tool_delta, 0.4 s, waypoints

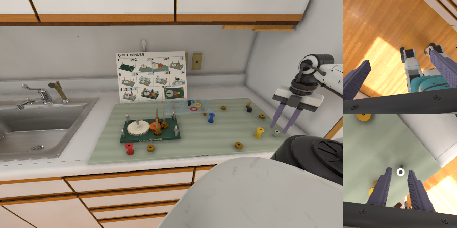R 451 383 449, 0 100 0, 69 0 -73, 34. L -314 202 -83, 0 100 0, 62 0 78, 128. Base. Head -51 35. Camera 445, 0 57 82, 100 0 0

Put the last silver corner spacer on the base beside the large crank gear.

R502501533500500500500 L500500500
